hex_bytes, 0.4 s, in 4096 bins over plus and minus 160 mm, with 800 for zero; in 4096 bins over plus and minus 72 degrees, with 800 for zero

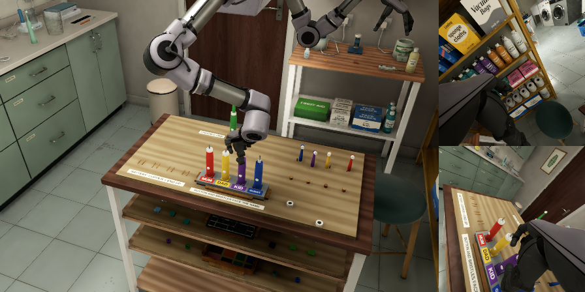R 56 769 1017, -2 100 4, -30 -4 95, 21, tips 16 21 108, 23 71 110, 5 43 74, -11 40 66, -27 38 59. L 683 492 1489, 0 100 0, -94 0 34, 96, tips 15 12 123, 26 -105 124, 5 -106 125, -16 -106 122, -40 -102 103. Base. Camera 953, 0 58 82, 100 0 0

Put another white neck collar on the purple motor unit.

59B49199080E7F28D9C7F800800800800800800800800800800800800800800800800800800800800800000800800800800800800800800800800800800800800800800800800
